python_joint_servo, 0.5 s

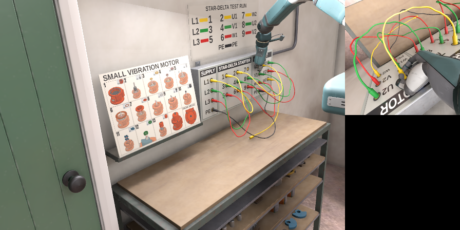R joints 28 53 67 41 -133, 670 -360 1168, 37 -69 -62, -1 66 -75, 0, tips 19 37 106, 19 57 109, 7 45 63. Torso joints 870. Camera -184 1025 1472, 72 -61 -33, -66 -74 -9
arm.servo_j([0.483, 0.924, 1.163, 0.721, -2.323])
arm.gripper.move(0.000)
arm.move_thumb(0.019, 0.037, 0.106)
arm.move_index(0.019, 0.057, 0.109)
arm.move_middle(0.007, 0.045, 0.063)
torso.move(0.870)

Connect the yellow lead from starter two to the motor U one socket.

arm.servo_j([0.478, 0.937, 1.132, 0.732, -2.325])
arm.move_thumb(0.021, 0.061, 0.089)
arm.move_index(0.024, 0.032, 0.089)
arm.move_middle(0.007, 0.045, 0.062)
